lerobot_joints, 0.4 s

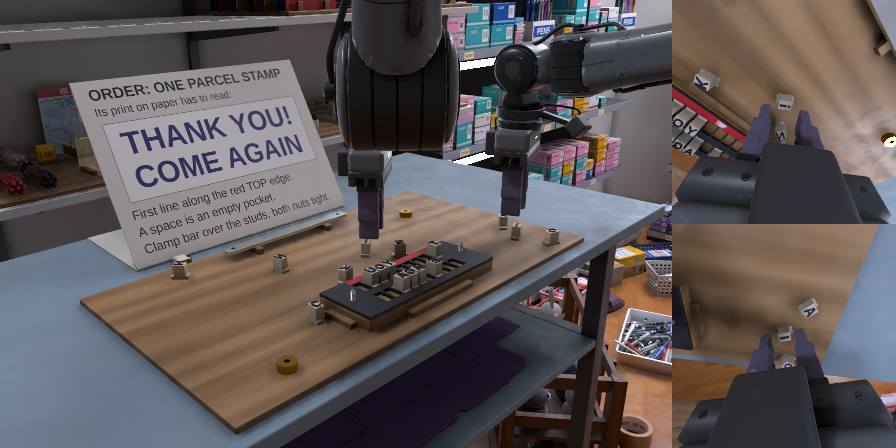R joints -34 -3 7 119 -14 -84 -13, 230 -262 865, 0 0 -100, 31 -95 0, 28. L joints 5 -6 -49 81 25 -88 57, 345 -59 857, 0 0 -100, 55 -83 0, 32. Torso joints 595. Base. Camera -245 574 1177, 68 -65 -34, -70 -72 -3
{"right_j1.pos": -33.9, "right_j2.pos": -3.4, "right_j3.pos": 7.3, "right_j4.pos": 118.6, "right_j5.pos": -13.7, "right_j6.pos": -84.4, "right_j7.pos": -12.6, "right_grip.pos": 30, "left_j1.pos": 4.6, "left_j2.pos": -6.3, "left_j3.pos": -48.5, "left_j4.pos": 80.8, "left_j5.pos": 25.0, "left_j6.pos": -88.3, "left_j7.pos": 57.3, "left_grip.pos": 34, "t1.pos": 594.6, "forward.pos": 0.0, "left.pos": 0.0, "turn_left.pos": 0.0}

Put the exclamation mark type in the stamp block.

{"right_j1.pos": -34.0, "right_j2.pos": -3.4, "right_j3.pos": 7.2, "right_j4.pos": 118.6, "right_j5.pos": -13.7, "right_j6.pos": -84.4, "right_j7.pos": -12.6, "right_grip.pos": 30, "left_j1.pos": 4.0, "left_j2.pos": -8.0, "left_j3.pos": -46.3, "left_j4.pos": 75.6, "left_j5.pos": 23.8, "left_j6.pos": -83.4, "left_j7.pos": 56.6, "left_grip.pos": 34, "t1.pos": 594.6, "forward.pos": 0.0, "left.pos": 0.0, "turn_left.pos": 0.0}
